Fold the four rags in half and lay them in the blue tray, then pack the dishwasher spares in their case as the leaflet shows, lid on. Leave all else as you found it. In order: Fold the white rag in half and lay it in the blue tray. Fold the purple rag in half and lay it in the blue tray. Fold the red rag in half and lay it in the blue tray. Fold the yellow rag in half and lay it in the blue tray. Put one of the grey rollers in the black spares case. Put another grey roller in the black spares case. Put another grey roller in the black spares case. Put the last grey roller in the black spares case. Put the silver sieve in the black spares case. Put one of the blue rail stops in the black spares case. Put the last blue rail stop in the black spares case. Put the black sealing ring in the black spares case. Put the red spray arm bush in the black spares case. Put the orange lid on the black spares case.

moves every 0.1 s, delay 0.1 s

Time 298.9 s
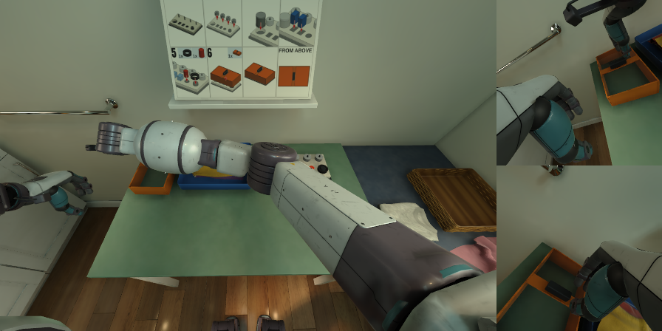C552 R399639376501600505500495600024t521536653i529580654m505581654e512587322 L362631319500600500526500404056t522481654i530404655m506404655e333502212 E500552

R485506507500501501500e485485502
R491504505e491491501
Re498496500
hold
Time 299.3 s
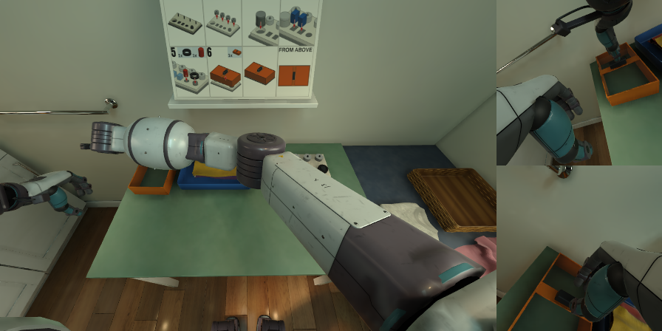C552 R394641377501600505501495600024t521536653i529580654m505581654e507582322 L362630318500600500526500404056t522481654i530404655m506404655e333502212 E500552

hold
hold
hold
R499502500t500498500i500502500m501502500
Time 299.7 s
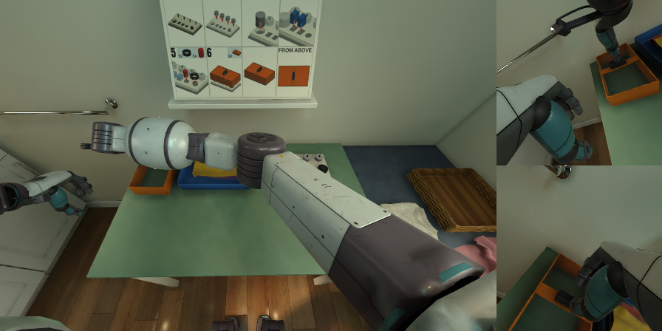C552 R394641377501600505501495600024t521536653i529580654m505581654e507582322 L362630319500600500526500404056t522481654i530404655m506404655e333502212 E500552

R499503500t500495500i500506500m501505500
R499504499500499500500t500492500i500508500m500507500
R499505499
R499507499
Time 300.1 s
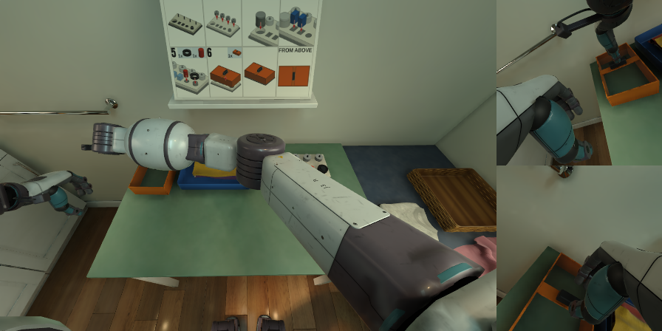C552 R394643377501600505500495600038t521529653i530588654m506587654e507583321 L362630319500600500526500404056t522481654i530404655m506404655e333502212 E500552

R498508500
R498508500499500500500
R499509500
R500509500
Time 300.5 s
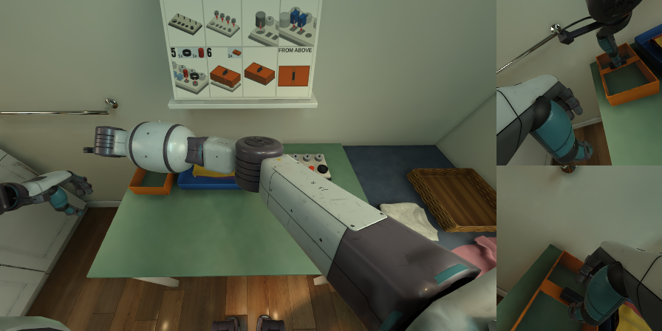C552 R393646377501600504500496600040t521528653i530588654m506588654e506584320 L362630319500600500526500404056t522481654i530404655m506404655e333502212 E500552

R500509499
R500508500
R500507500
R500505500
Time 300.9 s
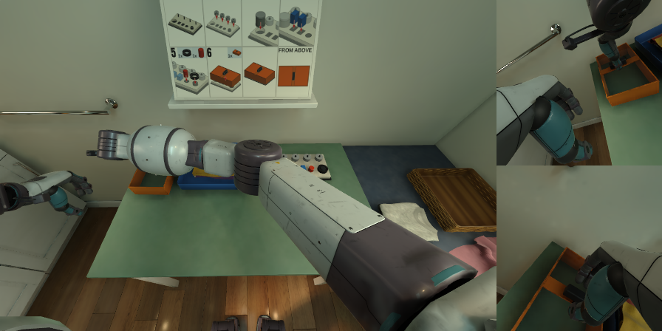C552 R393649377501600504500496600040t521528653i530588654m506588654e505586319 L362630319500600500526500404056t522481654i530404655m506404655e333502212 E500552

R500503500
hold
R500501500
hold
Rt501500500
Rt501503500i500499500m500498500
Rt500506500i500495500m500495500
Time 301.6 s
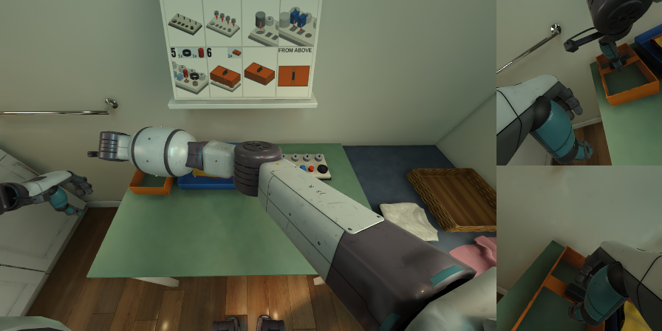C552 R393650377501600504500496600040t521528653i530588654m506588654e505586319 L362630319500600500526500404056t522481654i530404655m506404655e333502212 E500552

hold
Rt500505500i500495500m500495500
Rt500504500i500495500m500495500
Rt500504500i500495500m500495500
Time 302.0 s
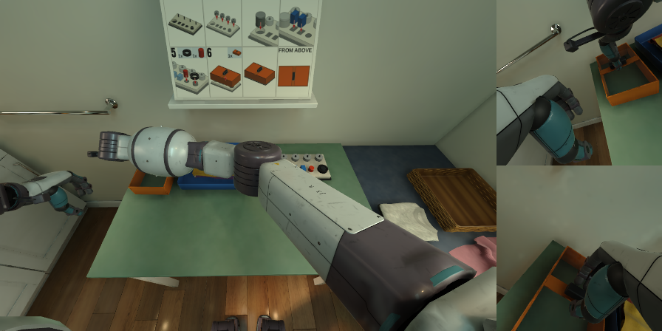C552 R393650377501600504500496600027t521534653i529582655m506581654e505586319 L362630319500600500526500404056t522481654i530404655m506404655e333502212 E500552

Rt500505500i500495500m500495500
Rt500505500i500495500m500495500
Rt500505500i500495500m500495500
Rt500506500i500495500m500495500
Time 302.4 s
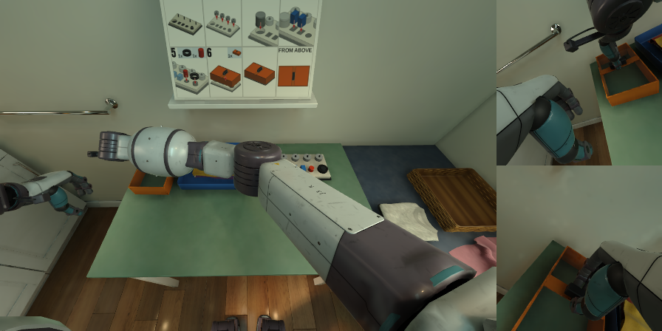C552 R393650377501600504500496600017t521538654i529575655m506575655e505586319 L362630319500600500526500404056t522481654i530404655m506404655e333502212 E500552

Rt500503500i500497500m500500499
Rt501510497i500495498m500497498
Rt502519493i500489495m501494497
Rt503526490i500484493m501491496
hold
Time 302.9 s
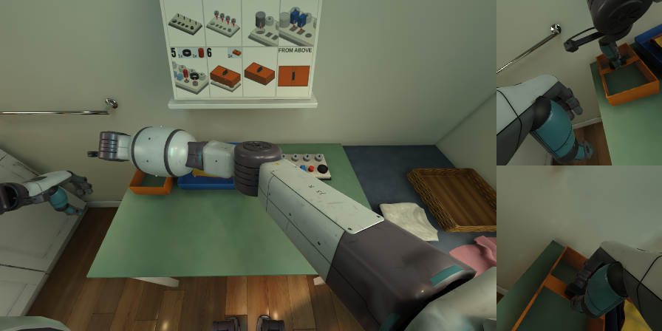C552 R393650377501600504500496600012t521541653i530573654m506574654e505587319 L362630319500600500526500404056t522481654i530404655m506404655e333502212 E500552

Rm500491497
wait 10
R500497501
R500493500
R500487500
R500483500e503491506
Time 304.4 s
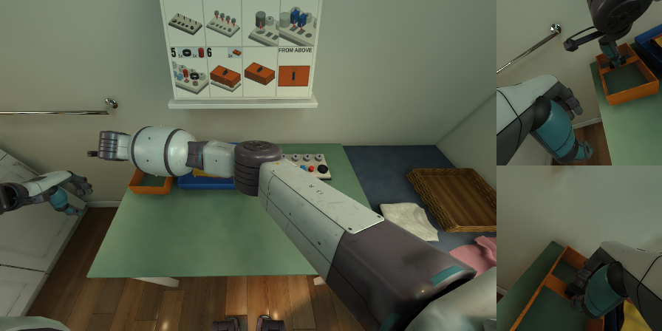C552 R393649377501600504500496600012t522541653i530573654m506574654e506586319 L362630319500600500526500404056t522481654i530404655m506404655e333502212 E500552

R500477499e504488507
R500474498e504488507
R501469497e504488506
R504469494e507487508
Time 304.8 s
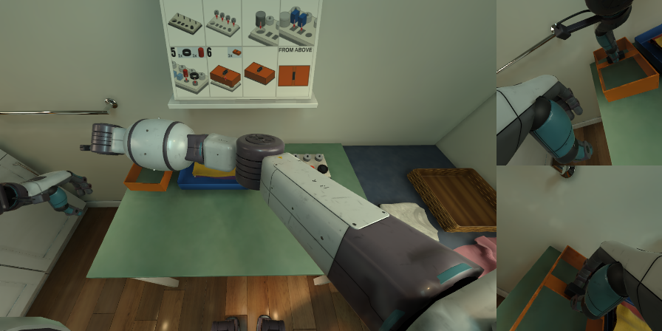C552 R393639376500600504500496600012t522541653i530573654m506574654e507581322 L362630318500600500526500404056t522481654i530404655m506404655e333502212 E500552

R513472487500499500500e519481515
R524479481500498500500e531483518
R533488479e538493516
R536494478499498500500e539503512
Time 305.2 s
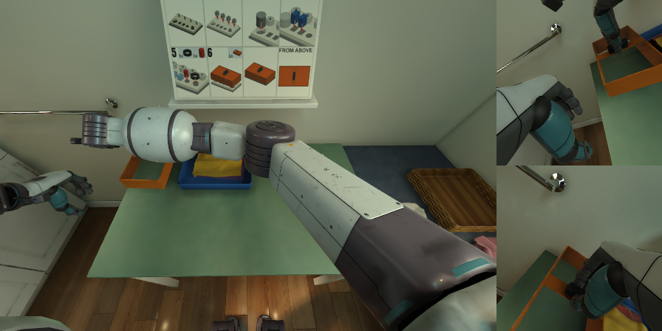C552 R400629371500600505498495600012t522541653i530573654m506574654e518576329 L362631319500600500526500404056t522481654i530404655m506404655e333502212 E500552

R538499478499497499500e541507509
R538499480499497499500e541506507
R539500482499496499500e542504506
R540501484498495499500e544504505
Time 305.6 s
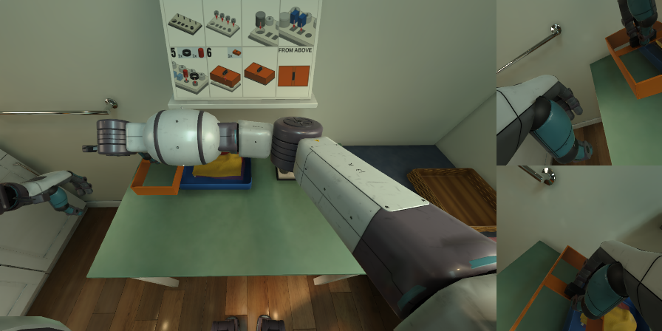C552 R415628362499600506495494600012t522541653i530573654m506574654e535578332 L362630319500600500526500404056t522481654i530404655m506404655e333502212 E500552

R542500487499495499500e545502504
R542500489499494500500e546501502
R542501490499494500500e548500501
R543501491499493499500e548499499
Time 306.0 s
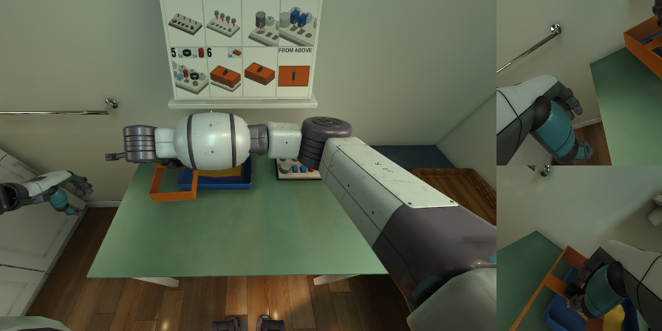C552 R432628357499600505487495599012t522541653i530573654m506574654e555579333 L362630319500600500526500404056t522481654i530404655m506404655e333502212 E500552

R543501493499493499500e549504495
R543499494499492500500e550506492
R543500495499492500500e551503490
R543500495499492500500e551497490
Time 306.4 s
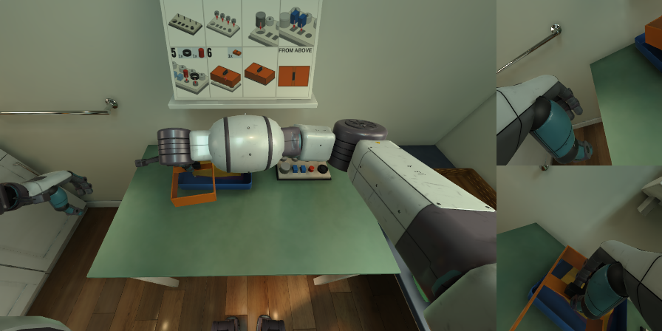C552 R449629354499600505476495597012t522541653i530573654m506574654e576581330 L362630318500600500526500404056t522481654i530404655m506404655e333502212 E500552

R543499496499492500500e551493489
R543501495499491499500e551492487
R543500496499490499500e552490484
R543499496499490500500e552488482
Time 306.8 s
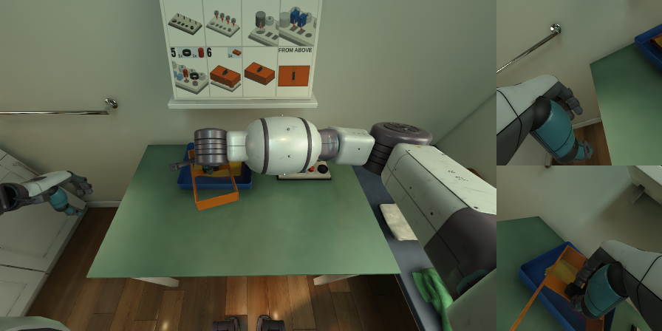C552 R467629353499600505464495593012t522541653i530573654m506574654e597577325 L362630319500600500526500404056t522481654i530404655m506404655e333502212 E500552

R543500496499489500500e552488479
R543500497500489500500e551486477
R543499498500488500500e550483474
R543500497499488501500e549483472
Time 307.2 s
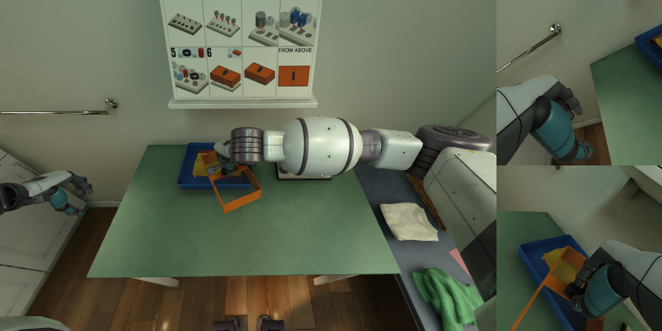C552 R484629351498600505450495587012t522541653i530573654m506574654e618572316 L362630319500600500526500404056t522481654i530404655m506404655e333502212 E500552

R542499497499487501500e546482471
R541500498499487500500e543481470
R540499499499487500500e539479470
R539499500499487500500e535479471
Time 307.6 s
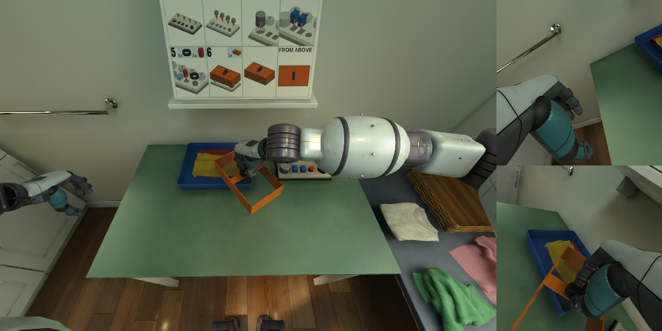C552 R501629350498600504435495576012t522541653i530573654m506573654e635564304 L362630319500600500526500404056t522481654i530404655m506404655e333502212 E500552

R539500500499487500500e532480472
R538499501499487501500e529479473
R537499502499487501500e525479474
R536500502500487500500e521481476
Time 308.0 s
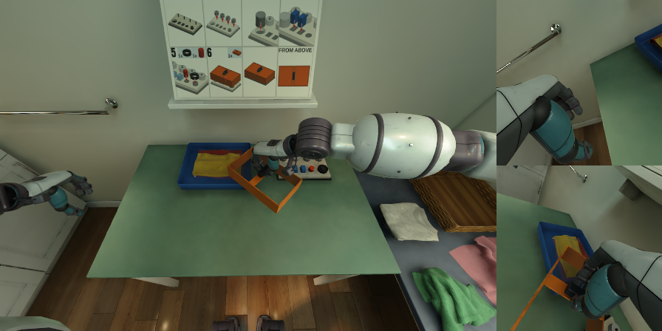C552 R517629350496600503422495562012t522541653i530573654m506574654e648556292 L362630318500600500526500404056t522481654i530404655m506404655e333502212 E500552

R535499502500487500500t502524492i499485495m501491496e518482478
R535500503499487500500
R534499504499487500500
R533500505499487500500
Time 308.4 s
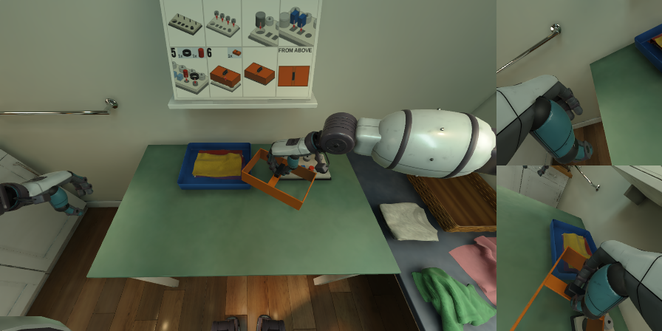C552 R532629351496600503412495547012t522541653i530573654m506573654e655550283 L362630319500600500526500404056t522481654i530404655m506404655e333502212 E500552

R532500505499487500500
R531499507499487500500
R530500509499487500500
R530501510499487500500
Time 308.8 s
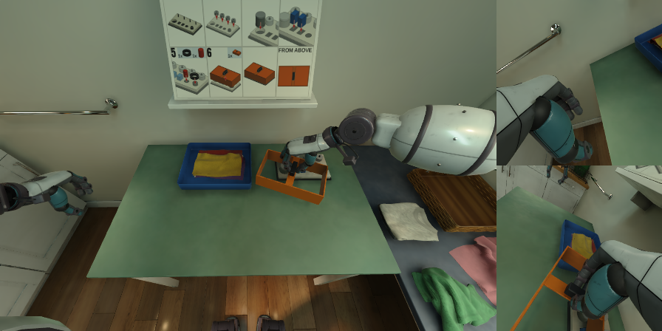C552 R545630353496600502405495529012t522541653i529573654m506573654e658550278 L362630319500600500526500404056t522481654i530404655m506404655e333502212 E500552

R530500513500487500500e501500498
R530500517500487499500e498499504
R527500525500488499500e493502512
R523501532499489500500e489505519
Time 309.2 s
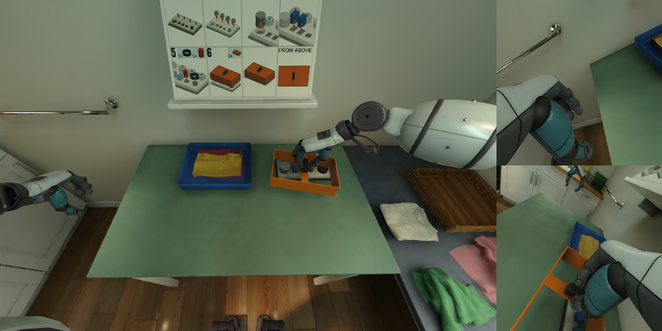C552 R557630359495600501401495511012t522541653i529573654m506573654e658550279 L362630319500600500526500404056t522481654i530404655m506404655e333502212 E500552

R516502535499492500500e486505523
R510504534499495499500e485505524
R505503531500497499500e485505522
R503504526500498499500e486505519
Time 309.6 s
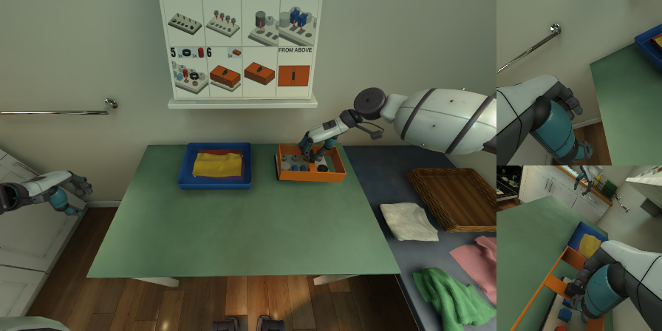C552 R563631373495600500400495501012t522541653i529573654m506573654e652553287 L362630318500600500526500404056t522481654i530404655m506404655e333502212 E500552

R501503521e488503516
R500503517501499499500
R500503513
R499502510
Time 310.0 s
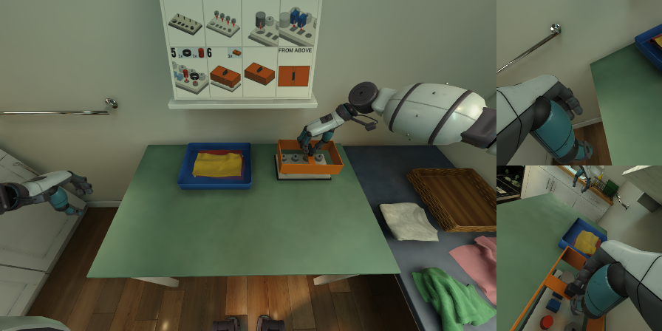C552 R564633381495600500400495499012t522541653i529573654m506573654e648554293 L362630319500600500526500404056t522481654i530404655m506404655e333502212 E500552

hold
hold
R500498500
hold
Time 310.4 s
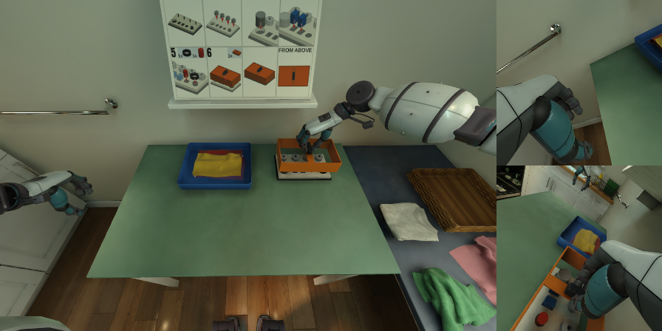C552 R564634383496600500400496499012t522541653i529573654m506573654e647555294 L362630319500600500526500404056t522481654i530404655m506404655e333502212 E500552

hold
hold
R500500500
R500502499501500500500
R499504498502499500500
